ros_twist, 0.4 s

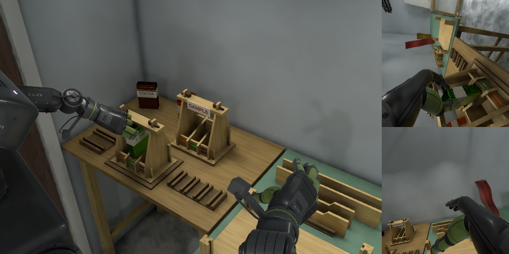R 475 -208 446, 36 76 -55, 92 -18 35, 96, tips 15 -12 123, 21 106 124, 4 106 125, -13 107 122, -28 104 102. L 493 441 178, 67 19 -72, -26 97 1, 26, tips 15 -25 125, 24 -67 125, 7 -65 125, -10 -43 56, -22 -42 51. Base. Camera 5 -590 1027, 47 65 -60, 79 -61 -4

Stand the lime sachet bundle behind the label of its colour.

right_twist: {linear: {x: 0.000, y: 0.000, z: 0.000}, angular: {x: 0.00, y: 0.00, z: 0.00}}
right_gripper: {position: 0.096}
right_thumb: {thumb_x: 0.000, thumb_y: 0.000, thumb_z: 0.000}
right_index: {index_x: 0.000, index_y: 0.000, index_z: 0.000}
right_middle: {middle_x: 0.000, middle_y: 0.000, middle_z: 0.000}
right_ring: {ring_x: 0.000, ring_y: 0.000, ring_z: 0.000}
right_little: {little_x: 0.000, little_y: 0.000, little_z: 0.000}
left_twist: {linear: {x: -0.003, y: -0.001, z: -0.056}, angular: {x: 0.03, y: -0.06, z: 0.00}}
left_gripper: {position: 0.012}
left_thumb: {thumb_x: 0.000, thumb_y: 0.000, thumb_z: 0.000}
left_index: {index_x: 0.000, index_y: 0.000, index_z: 0.000}
left_middle: {middle_x: 0.000, middle_y: 0.000, middle_z: 0.000}
left_ring: {ring_x: 0.000, ring_y: 0.000, ring_z: 0.000}
left_little: {little_x: 0.000, little_y: 0.000, little_z: 0.000}
cmd_vel: {linear: {x: 0.000, y: 0.000}, angular: {z: 0.000}}
